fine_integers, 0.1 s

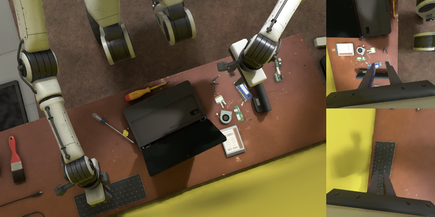R 680 -319 467, 37 -1 -93, -93 1 -37, 15. L 452 211 552, 0 0 -100, -99 -10 0, 39. Camera 610 -95 1523, -14 5 -99, 32 95 0
67991,-31886,46719,-20068,20197,-3966,1467,45161,21080,55177,-23325,21021,29,3860

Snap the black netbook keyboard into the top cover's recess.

68124,-32050,45811,-19937,20077,-4115,1467,45156,21085,55172,-23327,21021,28,3860
